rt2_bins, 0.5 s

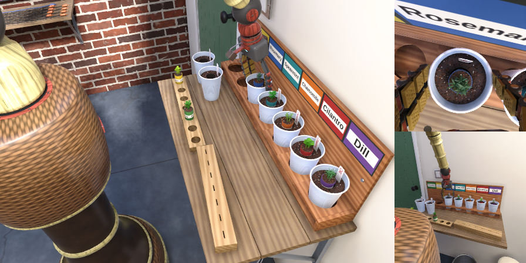R 750 -97 125, 26 0 -96, -1 -100 0, 88. Base. Camera 168 -741 722, 32 64 -70, 86 -50 -6

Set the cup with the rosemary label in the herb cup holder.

0 128 128 127 129 128 128 56 128 128 128
